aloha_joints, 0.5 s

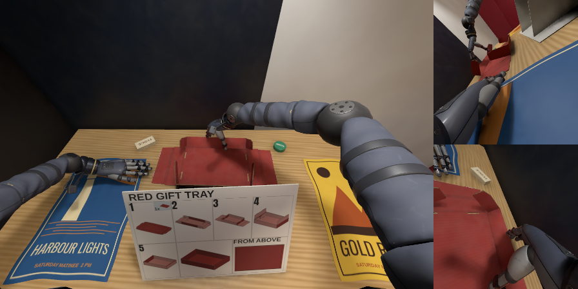R joints 86 10 -118 59 98 -32 8, 653 0 861, -7 -6 -100, 73 68 -9, 96, tips 16 -12 123, 22 106 124, 4 106 125, -13 107 122, -28 104 102. L joints 48 55 -77 51 144 -65 -112, 504 377 772, 6 -25 -97, -21 94 -26, 28, tips 55 -104 75, 26 -140 101, 4 -153 102, -18 -145 97, -39 -120 89. Torso joints 732. Base. Head 0 49. Camera 129 0 1440, 66 0 -75, 0 -100 0
[0.834, 0.962, -1.341, 0.898, 2.520, -1.143, -1.961, 0.29, 0.055, -0.104, 0.075, 0.026, -0.140, 0.101, 0.004, -0.153, 0.102, -0.018, -0.145, 0.097, -0.039, -0.120, 0.089, 1.498, 0.170, -2.057, 1.029, 1.706, -0.554, 0.132, 1.00, 0.016, -0.012, 0.123, 0.022, 0.106, 0.124, 0.004, 0.106, 0.125, -0.013, 0.107, 0.122, -0.028, 0.104, 0.102, 0.732, 0.000, 0.000, 0.000, -0.001, 0.852]

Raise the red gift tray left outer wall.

[0.828, 0.954, -1.337, 0.884, 2.518, -1.145, -1.967, 0.30, 0.056, -0.104, 0.074, 0.027, -0.144, 0.097, 0.004, -0.153, 0.102, -0.018, -0.145, 0.097, -0.040, -0.122, 0.086, 1.454, 0.151, -2.036, 0.964, 1.718, -0.553, 0.077, 1.00, 0.016, -0.012, 0.123, 0.022, 0.106, 0.124, 0.004, 0.106, 0.125, -0.013, 0.107, 0.122, -0.028, 0.104, 0.102, 0.732, 0.000, 0.000, 0.000, -0.001, 0.855]
